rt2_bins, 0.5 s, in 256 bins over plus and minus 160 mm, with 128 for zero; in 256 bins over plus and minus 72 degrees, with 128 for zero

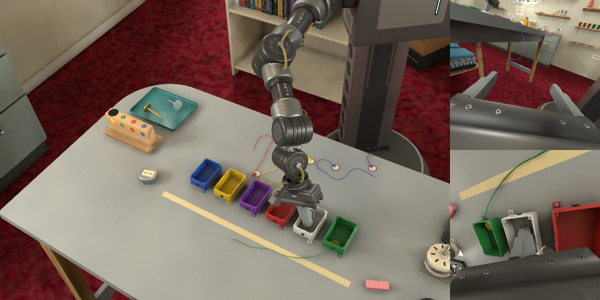R 708 -426 870, 31 20 -93, -55 -77 -34, 0. L 474 138 745, -14 -98 -13, -99 14 -3, 110. Camera 1514 -609 2062, -68 -2 -73, 7 99 -8

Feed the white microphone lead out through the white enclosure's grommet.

0 140 121 128 124 124 129 255 128 128 128 128 128 128 0
